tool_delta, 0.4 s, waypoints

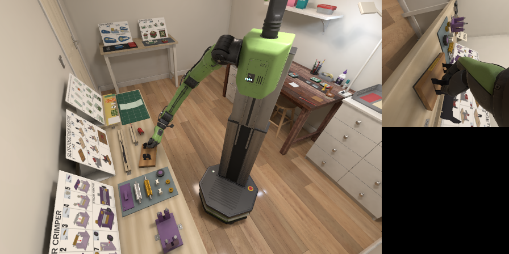R -275 885 762, -73 66 -16, 17 -4 -98, 0, tips 14 40 124, 23 53 125, 6 53 126, -10 43 56. Base. Camera 940, 0 69 73, 100 0 0

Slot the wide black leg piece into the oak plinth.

R500496500501500499501t500514495i499493497m500493496r500500500 B500500500
